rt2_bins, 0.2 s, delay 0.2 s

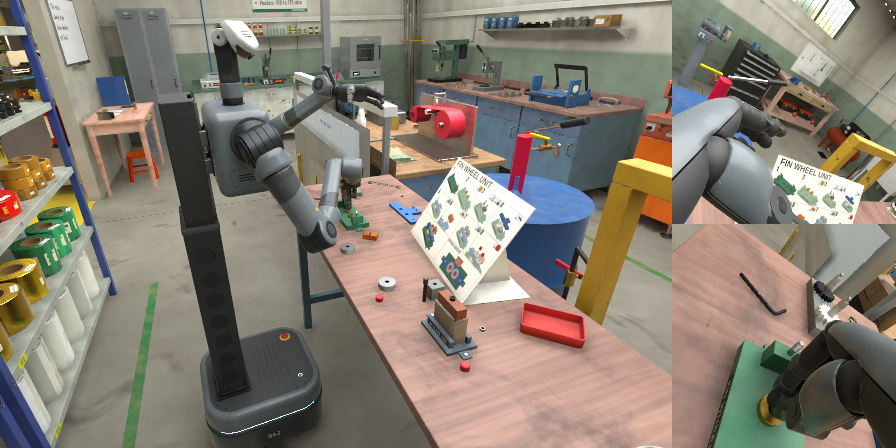R 438 64 862, 2 3 -100, 33 94 3, 0, tips 15 44 122, 24 48 123, 6 47 123, -13 42 57. L 508 43 1262, -9 -95 -28, -99 11 -6, 96, tips 17 13 122, 29 -106 123, 6 -107 125, -18 -107 121. Base. Camera -116 -1242 1485, 32 84 -44, 93 -37 -3

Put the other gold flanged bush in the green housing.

0 127 128 149 128 128 128 255 128 128 129 128 128 128 128 128 128 128 128 128 128 128 128 128 128 128 0 128 128 128 128 128 128 128 128 128 128 128 128 128 128 128
